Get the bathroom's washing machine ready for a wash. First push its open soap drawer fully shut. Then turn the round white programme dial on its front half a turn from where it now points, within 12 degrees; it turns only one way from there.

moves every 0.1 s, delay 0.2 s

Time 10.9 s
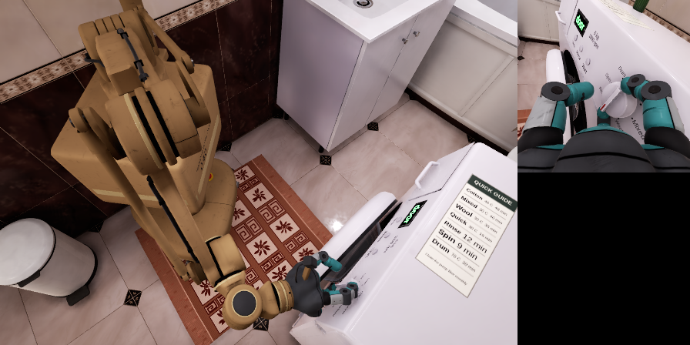C559 R544665282595517527523521405046t500474616i532518619m468519619e468577311

hold
hold
R502500502t500499500
R500500503500499501500t500492502i494497497m506497498
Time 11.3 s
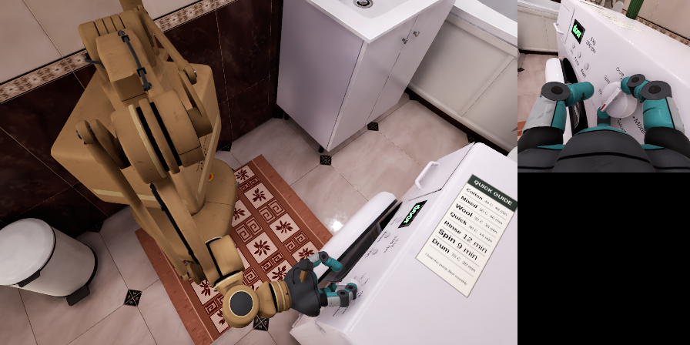C559 R544665282595513527523523406046t500474616i532518619m468518619e468578311

R497499506498499502500t500478504i508505500m492505501
R492497510497498504500t500472504i517510500m483510501
R485494514494497506500t500474502i519511500m480511500
R479491514492496508500m485509500
R474486514490496510500i508505500
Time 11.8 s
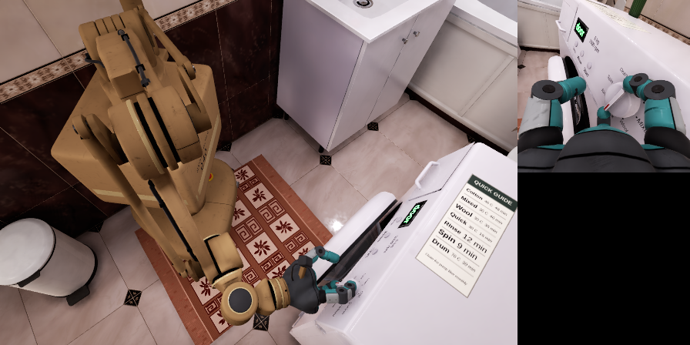C559 R541665285594518528524521405072t500453620i540523620m460523620e467572312

R470480512488495511500m497502500
R468472508487494512500t500499500
R468467503487495512500
R473467501489496511500
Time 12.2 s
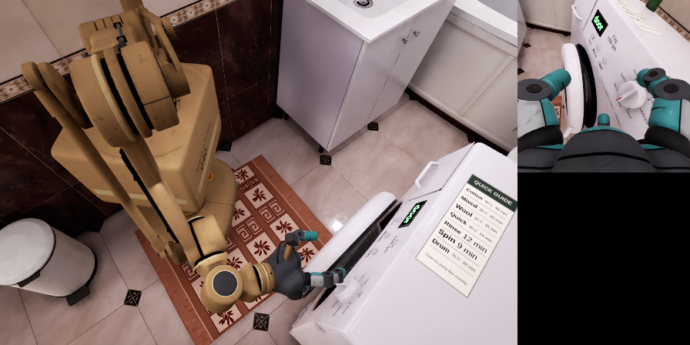C559 R530658290589536529528509404096t500442619i551529620m449529620e459554318

R480470499492497508500
R487477497495498505500
R492484498497499503500
R497492499498499502500
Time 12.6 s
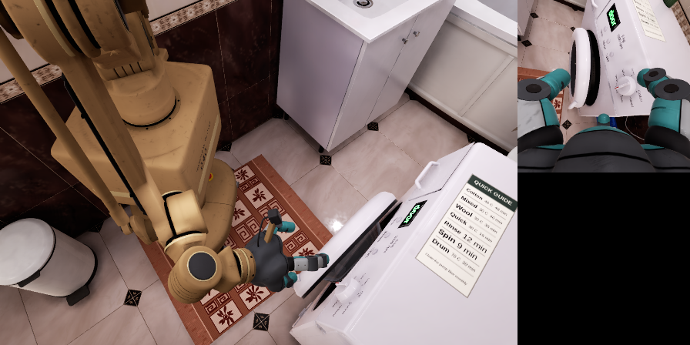C559 R520646290581551528532500405096t500441620i551529620m449529620e453540327

hold
hold
R500500500
hold
